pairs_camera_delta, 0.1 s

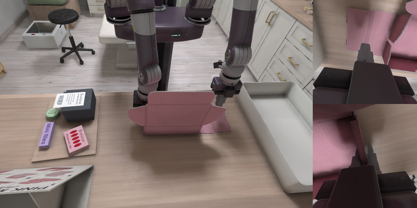R -55 46 745, -15 66 74, -99 -6 -14, 16. L 256 0 717, -1 70 71, -100 2 -4, 0. Base. Camera 1446, 5 -65 -76

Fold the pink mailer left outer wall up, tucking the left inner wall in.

R: position x=+0 y=+2 z=+3 rotation rx=+0.2 ry=-0.6 rz=+0.6 grip=-6 | L: position x=+44 y=+16 z=+20 rotation rx=+2.2 ry=+1.2 rz=-1.3 | base forward=+0 left=+0 turn_left=+0.0
